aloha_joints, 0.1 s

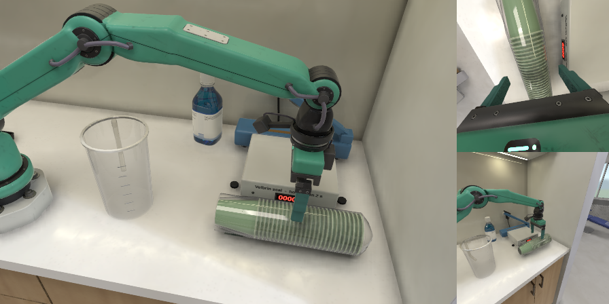R joints -4 53 51 76 4, 625 41 124, 0 0 -100, 0 100 0, 100. Camera 566 -431 553, -13 79 -59, 98 18 3
[-0.066, 0.928, 0.894, 1.320, 0.064, 0.91]

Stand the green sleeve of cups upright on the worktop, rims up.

[-0.065, 0.955, 0.954, 1.232, 0.065, 0.91]
